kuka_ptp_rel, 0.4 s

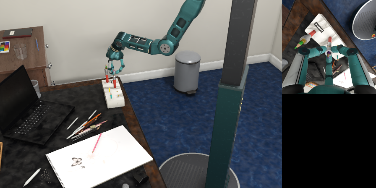R joints 2 19 75 -22 -58 -139, 559 -46 155, 7 5 -100, -81 59 -2, 15, tips 0 -16 150, 13 8 150, -14 8 149. Torso joints 828. Base. Camera -239 1485 1145, 32 -77 -56, -93 -37 -1

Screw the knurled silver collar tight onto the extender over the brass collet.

PTP_REL {A1 0.00, A2 0.06, A3 -1.14, A4 -0.26, A5 0.99, A6 0.48}
GRIP(0.4)
